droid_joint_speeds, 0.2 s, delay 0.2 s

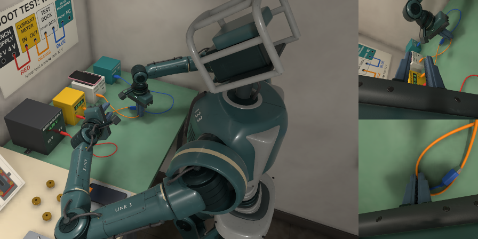R joints 55 56 -70 91 70 -82 -36, 461 -331 14, -2 -2 -100, 93 -36 -1, 2. L joints 63 32 -78 99 -63 20 57, 476 -86 212, 17 -96 -21, -35 14 -93, 26. Torso joints 406. Base. Camera -5 700 970, 20 -73 -65, -94 -33 8

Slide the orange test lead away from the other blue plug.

[0.11, 0.05, 0.07, 0.14, 0.07, -0.18, 0.05, 1.00, 0.00, 0.00, 0.00, 0.00, 0.00, 0.00, 0.00, 0.77, 0.000, 0.000, 0.000, 0.00]
